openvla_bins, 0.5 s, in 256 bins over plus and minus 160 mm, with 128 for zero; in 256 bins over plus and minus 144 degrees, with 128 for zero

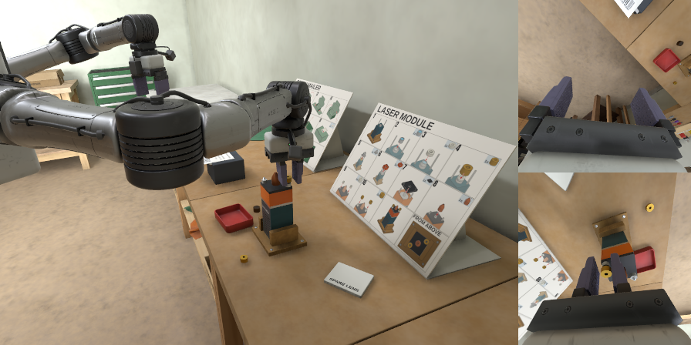R 68 10 748, 6 91 40, -97 15 -18, 22. L -314 -236 988, 6 91 40, 77 21 -60, 94. Base. Camera 495, -6 -91 -40

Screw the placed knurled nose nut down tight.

136 124 136 125 77 106 60 128 128 128 128 128 128 255 128 128 128
